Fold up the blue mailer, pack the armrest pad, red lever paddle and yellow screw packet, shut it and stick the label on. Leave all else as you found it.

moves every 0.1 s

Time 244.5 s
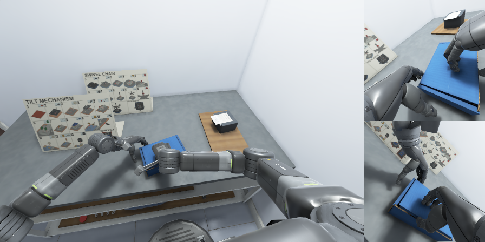C546 R469652328497600507458493591037t515522624i521572625m504576625r487574621l472573609e561612304 L442659342524597490465499406091t515506624i521400625m504401626r488400622l472401605e387607255 E486545

R500504500490500496500t500499500i500503500m500499499r500502500l500506500
R500503499494500498500t500495501i500505501m500501500r500503500
hold
R501500499i500505501
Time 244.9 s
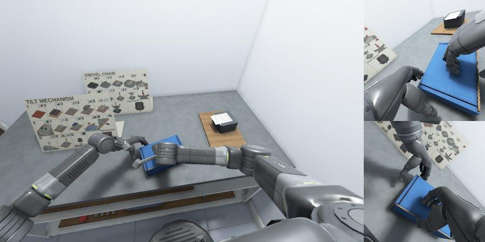C546 R469653328501600497458503591040t515519624i521573625m504576625r487577621l472578609e558611305 L442659342524597491465499406091t515506624i521400625m504401626r488400622l472401605e387607255 E486545

Ri500506500
hold
R501498500t500506500i500496500m500495500r500495500l500494500 L499498501t500494500i500505500m500505500r500505500l500505502
R502493500i500496501 L496495503t500489500i500511500m500511500r500510500l500509504
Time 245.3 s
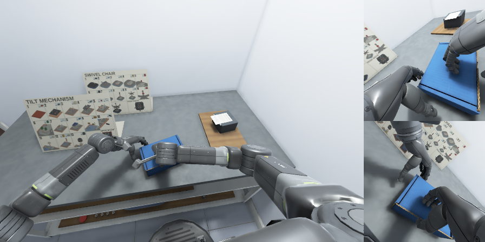C546 R469653328501600497458503591042t515519625i521576625m504575625r487576621l472577609e559611305 L442659343524597490465499406088t515505625i521401626m504401626r488401622l472402606e387607255 E486545

R505483501500499499500i500496500r500495500 L490490505t500488500i500511500m500511500r500511500l500511503
R508471503498498499500t500503499m500499500r500497500 L483483505t500489500i500511500m500511500r500511500l500512501
R513461507496494498500t500510498i500495499m500497500 L479475503500501500500t500489500i500511500m500512500r500511500l500512500
R519455511493490496500t500502499i500499500m499500500 L478469500500503501500t500489500i500511500m500512500r500511500l500512500
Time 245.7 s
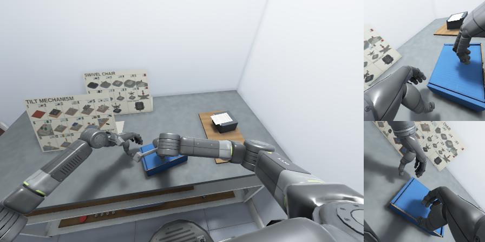C546 R473643329503600494455507589030t515526624i521571625m504571625r487571621l472573609e561606309 L435652345524597490465499406059t515490625i521416626m504416626r488415622l473419609e384603255 E486545

R526454515491486495500t500507499i500496500m500498500e518466519 L482465496500508504500t500490500i500511500m500512500r500512500l500505500
R531454517490482494500t500495501i500501500 L487460493499513507500t500491500i500511500m500506500r500511500l500506500
R536458517490480493500m500499500 L498463487498519510500t500492500i500506500m500506500r500505500
R541463517491478493500i500501500 L510471479497523513500t500497500i500504500r500504500
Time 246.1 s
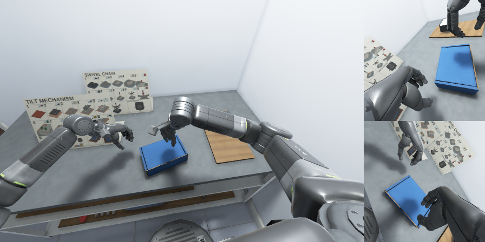C546 R485624336515597483436523573028t515526624i521569625m504569625r487570621l472573609e570592315 L429637341513598486449494414035t515479625i521429626m504427626r488428622l472427609e380595257 E486545

R543470517492477494500 L520484471497523515500i500502500m500501500
R544478516493477494500 L525498467498522516500t500495499i500504499m500502499
R543487515495478494500 L521507471499518514500t500498500i500500499m500501500
R542493517497478494500 L512509479499512510500i500499500m500501500
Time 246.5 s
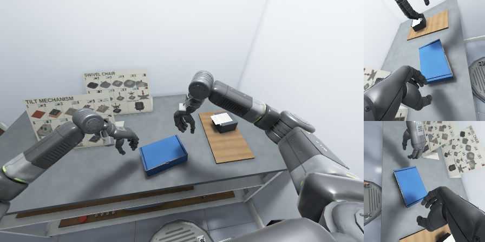C546 R504614343530594481418535546030t515524624i521569625m504569625r487570621l472573609e579583316 L437635329486598483428478434028t515475624i521432625m504430625r488430622l472428609e380592260 E486545

R540499519499477493500 L505507488499506506500
R539504521500477493500
R538509523501477493500
R536513526503477493500
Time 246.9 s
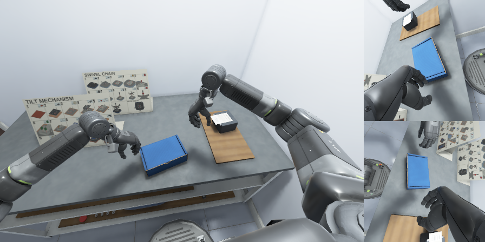C546 R519615351542590490412543521030t515524624i521569625m504569625r487570621l472573609e585580314 L438637326480596483426474439030t515476625i521430625m504430625r488430622l472428609e380592261 E486545

R532516530505478492500 L500499499
R528518535506478491500
R524521540507477491500
R519522545509478490500
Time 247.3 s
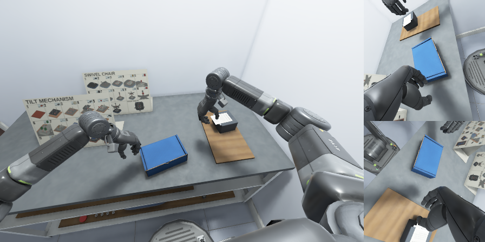C546 R534624369553584515416554492030t515524624i521569625m504569625r487570621l472573609e584579315 L438637326480597483426474439030t515476625i521430625m504430625r488430622l472428609e380592261 E486545

R515522548510479489500
R509521548510481489500
R504516542509484491500
R501511531507489494500
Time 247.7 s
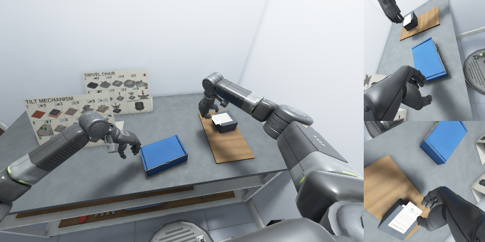C546 R539633390557572540429568479030t515524624i521569625m504569625r487570621l472573609e574579318 L438637326480597483426474439030t515476625i521430625m504430625r488430622l472428609e380592260 E486545

R500505517504494497500
R499501506502497499500
hold
hold
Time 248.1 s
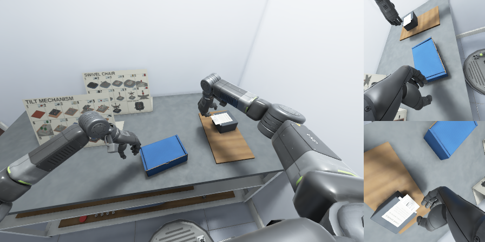C546 R539634395557569545433570477030t515524624i521569625m504569625r487570621l472573609e571579319 L438637326480597483426474439030t515476625i521430625m504430625r488430622l472428609e380592260 E486545

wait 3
R499499499
L500499498
hold
hold
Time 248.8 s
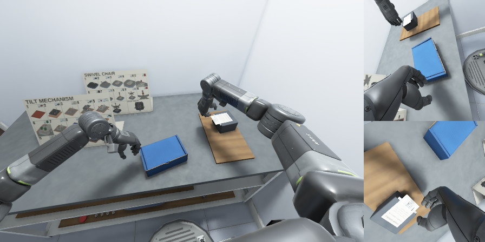C546 R539634395557569546433570478030t515524624i521569625m504569625r487570621l472573609e571580319 L438637326480597483426474439030t515476625i521430625m504430625r488430622l472428609e380592260 E486545

hold
R500505498
R500512496500501500500
R500522495e498507498
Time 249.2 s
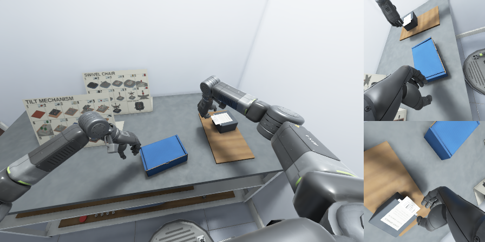C546 R539638394557569545432570478030t515524624i521569625m504569625r487570621l472573609e571581319 L438637326480597483426474439030t515476625i521430625m504430625r488430622l472428609e380592260 E486545

R501528495500502500500e497509498
R504526497
R507521498
R510513501
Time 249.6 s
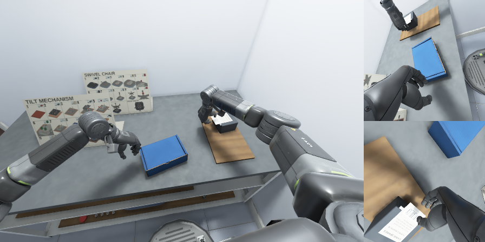C546 R541649393558569544432570479030t515524624i521569625m504569625r487570621l472573609e571585318 L438637326480597483426474439030t515476625i521430625m504430625r488430622l472428609e380592260 E486545

R512509502
R511505502
R507503501
R504501500
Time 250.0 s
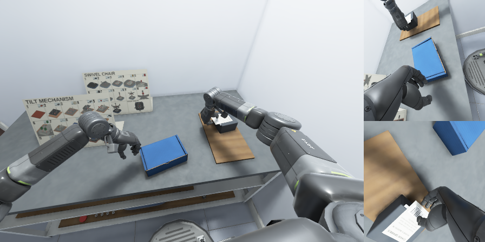C546 R545651395558569544432570479030t515524624i521569625m504569625r487570621l472573609e571586317 L438637326480597483426474439030t515476625i521430625m504430625r488430622l472428609e380592260 E486545

R501499499
hold
hold
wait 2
Rt500505500i500496500m500495500r500495500l500494500
